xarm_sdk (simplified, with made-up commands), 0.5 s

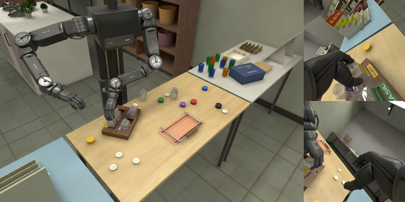R 400 -361 252, 39 32 -87, 66 56 50, 55, tips 13 6 105, 18 73 106, 3 73 105, -10 73 102, -23 75 92. L 379 -198 98, 16 0 -99, -69 72 -11, 38, tips 12 -15 104, 17 -65 105, 3 -65 105, -10 -65 102, -23 -61 92. Base. Camera 1330 -464 970, -68 40 -61, 49 87 2
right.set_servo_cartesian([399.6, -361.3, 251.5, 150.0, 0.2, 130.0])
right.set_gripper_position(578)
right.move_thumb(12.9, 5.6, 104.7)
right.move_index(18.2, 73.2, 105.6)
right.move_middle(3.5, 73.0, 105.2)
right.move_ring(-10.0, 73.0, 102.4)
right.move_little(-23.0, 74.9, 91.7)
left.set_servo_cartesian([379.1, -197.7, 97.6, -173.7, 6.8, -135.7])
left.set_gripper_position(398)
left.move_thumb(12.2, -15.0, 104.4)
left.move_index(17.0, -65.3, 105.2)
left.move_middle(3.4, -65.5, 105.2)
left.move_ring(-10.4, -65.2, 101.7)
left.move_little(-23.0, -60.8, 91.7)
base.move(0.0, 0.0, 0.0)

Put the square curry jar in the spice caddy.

right.set_servo_cartesian([399.4, -361.1, 251.6, 150.0, 0.2, 130.0])
right.set_gripper_position(582)
right.move_thumb(12.9, 5.7, 104.8)
right.move_index(18.2, 73.0, 105.6)
right.move_middle(3.4, 72.8, 105.2)
right.move_ring(-10.0, 72.8, 102.4)
right.move_little(-22.9, 74.9, 91.9)
left.set_servo_cartesian([389.7, -197.3, 88.5, -179.7, 0.4, -136.4])
left.set_gripper_position(241)
left.move_thumb(12.8, -41.8, 96.5)
left.move_index(16.9, -49.0, 102.0)
left.move_middle(3.2, -57.4, 103.3)
left.move_ring(-9.7, -61.1, 101.1)
left.move_little(-22.9, -60.7, 91.7)
base.move(0.0, 0.1, 0.0)
